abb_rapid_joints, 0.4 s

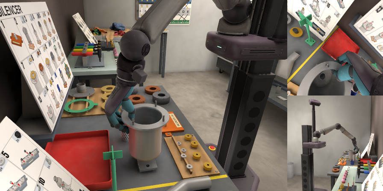R joints -36 69 3 56 -13 44 40, 566 394 131, -41 -5 -91, 91 9 -41, 0, tips 15 43 122, 22 56 125, 4 57 126, -12 50 122, -28 52 109. Torso joints 780. Base. Camera 601 894 469, -14 -90 -42, -99 14 2
MoveAbsJ [-36.5,69.1,2.5,56.3,-13.2,44.1,39.8], vmax, fine, tool0;
g_MoveTo 0.0;
Set_thumb [15.3,43.3,122.0];
Set_index [22.0,55.8,125.2];
Set_middle [4.3,56.6,126.0];
Set_ring [-12.5,50.3,122.0];
Set_little [-27.8,52.5,109.2];
Set_torso [779.7];
Set_base [0.0,0.0,0.0];

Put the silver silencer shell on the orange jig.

MoveAbsJ [-31.3,54.2,2.9,79.2,-13.5,36.6,38.1], vmax, fine, tool0;
Set_thumb [21.8,79.7,98.5];
Set_index [18.9,30.0,111.3];
Set_middle [5.4,37.7,115.1];
Set_ring [-12.5,50.2,122.1];
Set_little [-27.8,52.4,109.2];
Set_base [0.0,0.1,0.0];
